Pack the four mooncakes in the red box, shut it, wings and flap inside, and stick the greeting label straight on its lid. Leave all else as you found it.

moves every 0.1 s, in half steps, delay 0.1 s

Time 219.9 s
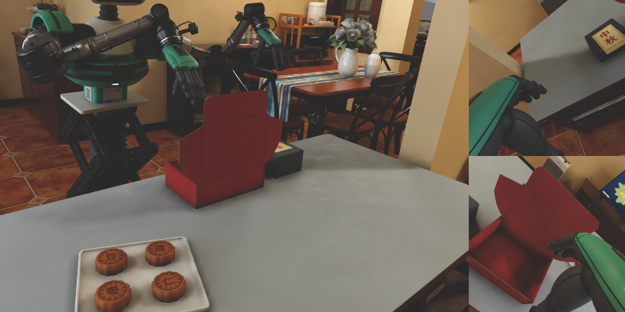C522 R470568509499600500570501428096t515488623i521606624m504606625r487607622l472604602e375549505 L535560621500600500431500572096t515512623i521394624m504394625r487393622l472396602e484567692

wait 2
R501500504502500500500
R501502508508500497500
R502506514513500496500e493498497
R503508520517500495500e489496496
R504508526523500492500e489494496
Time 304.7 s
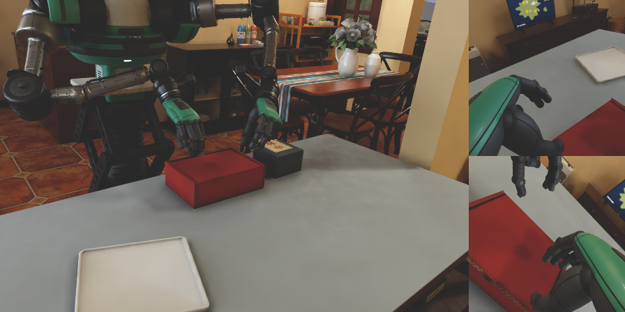C522 R472600496503600495576495435047t515518624i521578625m504582625r488582622l473591609e372567485 L514591491462586465463521591054t515485624i523417626m506416625r490460566l479461559e526510601

R503476469500458502500t500508500i500488500m500488500r500488500l500490500 L495492594479480473500t500493500i500512500m500512500e488558636
R501478469500458502500t500507500i500495500m500488500r500488500l500490500 L498498596479480471500t501497499i500503499m500502499e475562630
R501478469498458502500t500503500i500495500m500495500r500495500l500488500 L500502597481480471500t500501500i500502500m500501500e465548619
R501478469498458502500t500502500m500495500r500496500l500489500 L500504597481480471500t500500499i500502500m500501500e461528598
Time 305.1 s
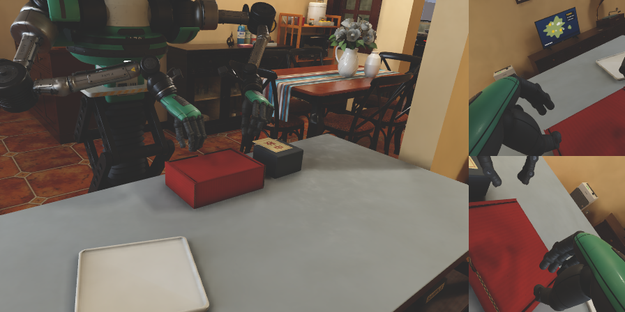C522 R473595489503600496592496461022t515529625i521565625m504568625r488567622l473576610e366559479 L514589510487585449457541580032t515476624i523429626m506429625r490460566l479461559e524520628

R501478469498458502500t501502499m500499500r500498500 L500508595479480471500t501491498i500508499m500507499r500499498l500500499
R501478469498458502500t501510497i500495498m500497499l500497500 L499512593479480471500t500499500i500502500m500502500r500499500l501500500
R501480469498458502500t500502500i500499500m500499500 L500520595479478473500t500498500i500502499m500502499
R501480469498458502500t500506498i500496499m500498499 L500522595479478473500t500492499i500505499m500505499r500500498l500500498
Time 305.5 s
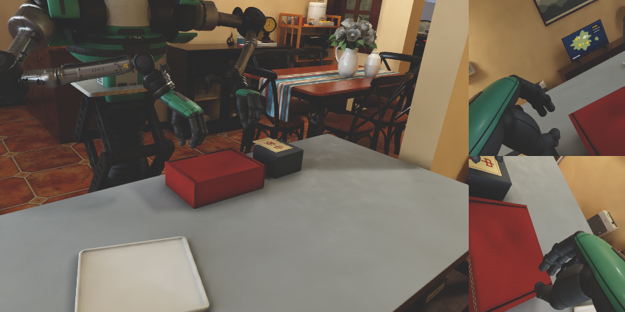C522 R473591483502600495599497489014t515533624i521561625m504564625r488563622l473566609e364553475 L516590529513577438457561567024t516472623i523433625m506432625r490459565l479461559e516524646

R501480471499458504500t501509497i500495499m500497499 L499526593479480471500t500500501i500501500m500501500r500501500l500500501
R502480473499460504500t500496501i500502500m500499500 L499526593481480471500t500495499i500503500m500503500r500500499l500500499
R502484477498468502500i500504501 L501528591481480473500t499506501i500496501m500497501r500500502l500500501
R501490484500478500500m500501501 L500526585482482475500e507522483
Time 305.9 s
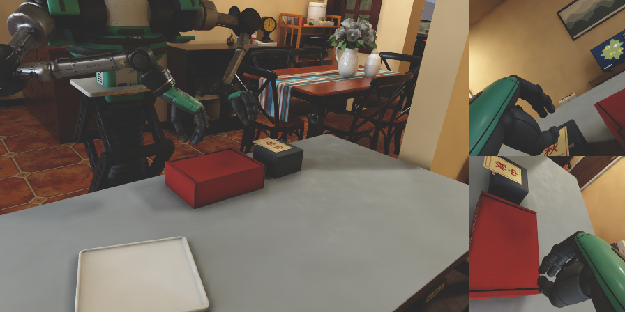C522 R473587478501600495598500518004t516540622i521557624m504561624r488563622l473565609e366549473 L517593548537563432462577551021t515470624i523435625m506434624r490460565l479461559e513525651

R501496492500488500500 L499522569484486478500t500505501l500500501e506524485
L498518551489490484500
R500498500 L498512527495494493500
L497506509
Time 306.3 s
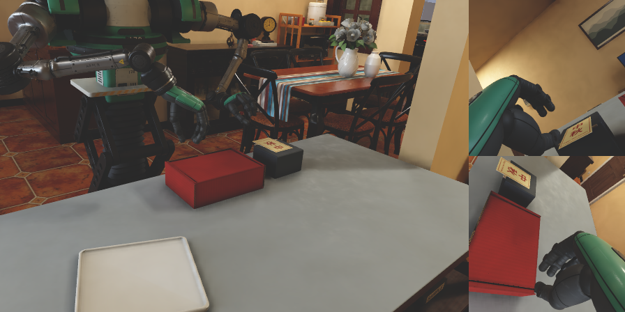C522 R474585475502600495596500528015t515532624i521562625m504562625r488563622l473565609e367548472 L517596562553548430470587538027t515474624i523432625m506432625r490460566l479461560e514529649

hold
hold
L500502500
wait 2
L500502500
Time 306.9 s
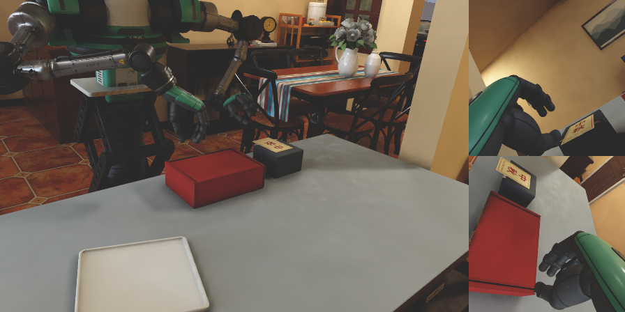C522 R474585475502600495596500528015t515532624i521562625m504562625r488563622l473565609e367548472 L517597564554547430470588537028t515475624i523432625m506432625r490460566l479461560e514530649

hold
hold
hold
L506514489500498498500
L514532475
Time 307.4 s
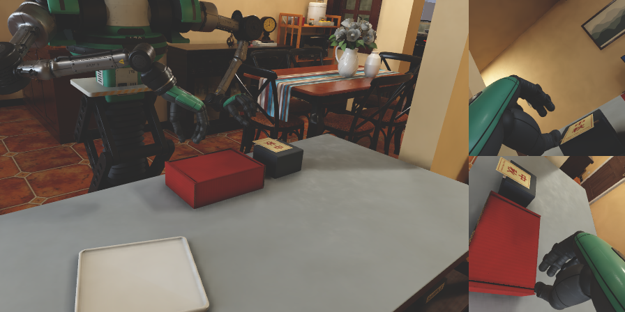C522 R474585475502600495596500528015t515532624i521562625m504562625r488563622l473565609e367548472 L517597564554548430470588537028t515475624i523432625m506432625r490460566l479461560e514530649

L522548462
L527552455
L527542455
L528524461
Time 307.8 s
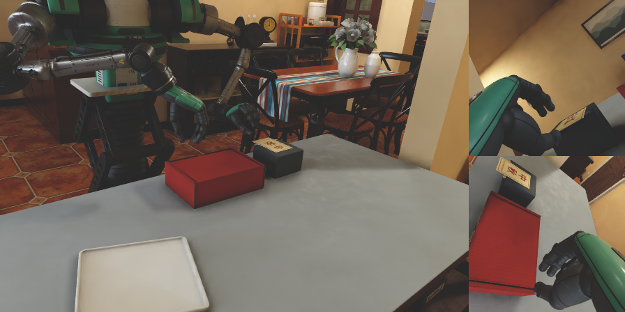C522 R474585475502600495596500528015t515532624i521562625m504562625r488563622l473565609e367548472 L521605557555547431471589536028t515475624i523432625m506432625r490460566l479461560e517538640

L527510465
L523504470
L515502479
hold
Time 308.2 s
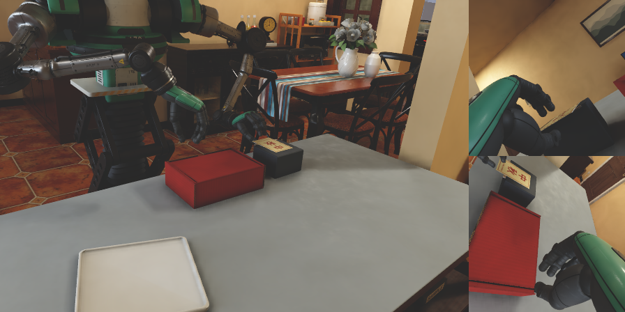C522 R474585475502600495596500528015t515532624i521562625m504562625r488563622l473565609e367548472 L527609550555547431471588536028t515475624i523432625m506432625r490460566l479461560e518541635

hold
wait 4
L498498500
hold
hold
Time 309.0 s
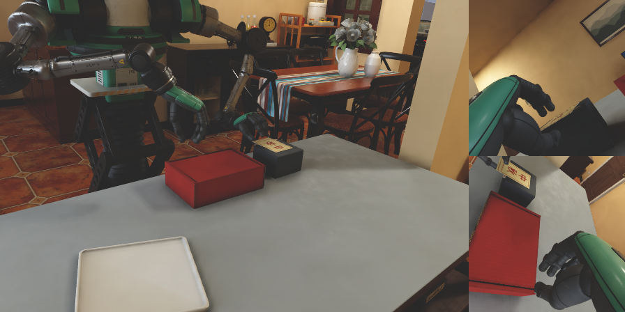C522 R474585475502600495596500528015t515532624i521562625m504562625r488563622l473565609e367548472 L527608549555547431471588537028t515475624i523432625m506432625r490460566l479461560e518541635

hold
Lt500495500i500505500m500504500
hold
Li500505500m500504500
Lt500496500i500505500m500504500
Lt500497500i500505500m500504500
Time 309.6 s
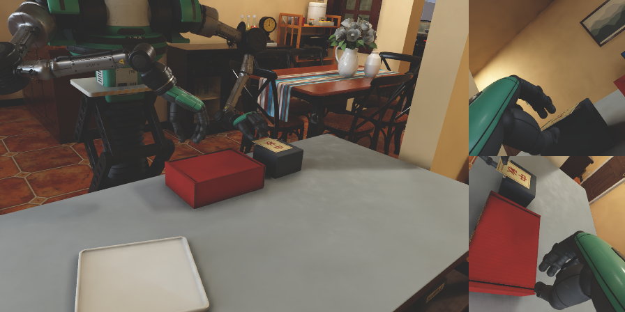C522 R474585475502600495596500528015t515532624i521562625m504562625r488563622l473565609e367548472 L527608549555547431471588537019t515470624i523437625m506436625r490460566l479461560e518541635

Lt500496500i500505500m500504500
Lt500496500i500505500m500505500
Lt500496500i500505500m500504500
Lt500496500i500506500m500505500
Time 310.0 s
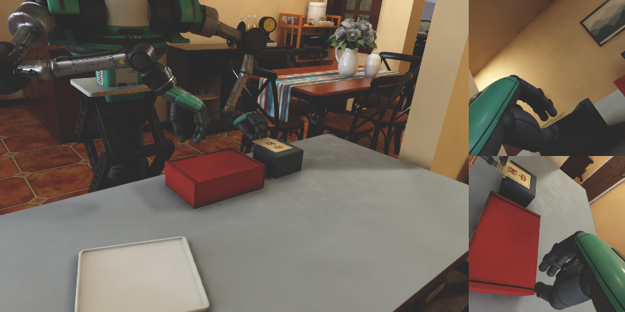C522 R474585475502600495596500528015t515532624i521562625m504562625r488563622l473565609e367548472 L527608549555547431471588537008t515465624i524443626m506442625r490460566l479461560e518541635

Lt500496500i500506500m500505500
Lt500496500m500505500
Lt500499500i500502499m500502500
Lt501490496i498506497m500503498r500500499l500500499
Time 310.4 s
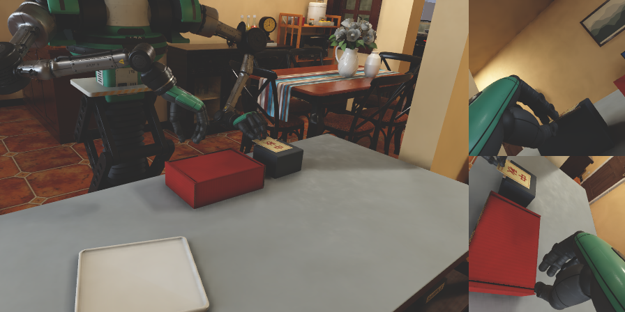C522 R474585475502600495596500528015t515532624i521562625m504562625r488563622l473565609e367548472 L527608549555547431471588537001t515463625i524448626m506447625r490460566l479461560e518541635

Lt502479491i497511495m499507495r500500497l501500497
Lt503472487i496514494m499511493
Lt503474488i496515494r500500497
L500492502m499511494r500500497l501500497
